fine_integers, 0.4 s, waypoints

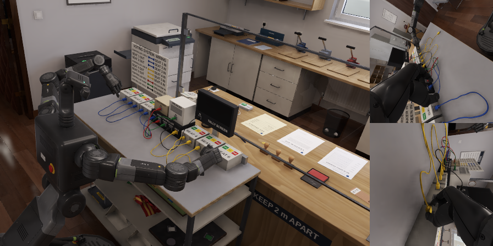R 696 -282 905, 73 5 -68, -5 100 3, 3, tips 15 34 124, 16 59 125, 7 45 63, -10 43 57, -22 42 52. L 506 399 1074, 34 0 -94, 0 100 0, 20, tips 15 -22 125, 15 -71 126, 6 -43 74, -10 -40 66, -21 -39 59. Base. Camera -451 -1203 1941, 61 62 -49, 74 -66 9
69628,-28234,90549,-443,23158,548,318,1508,3385,12357,1568,5895,12517,667,4509,6305,-973,4288,5679,-2171,4155,5160,50594,39944,107405,-62,27908,24,2031,1549,-2197,12450,1520,-7135,12552,614,-4321,7380,-957,-3995,6569,-2129,-3862,5939,0,0,0

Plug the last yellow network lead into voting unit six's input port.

70520,-28178,90604,-445,23151,547,0,1674,5195,11691,1883,4076,11762,663,4508,6292,-983,4273,5732,-2133,4155,5240,50556,39944,107424,-62,27900,21,2043,1537,-2208,12450,1509,-7036,12556,648,-4299,7360,-960,-3987,6569,-2078,-3868,5877,-6,8,1
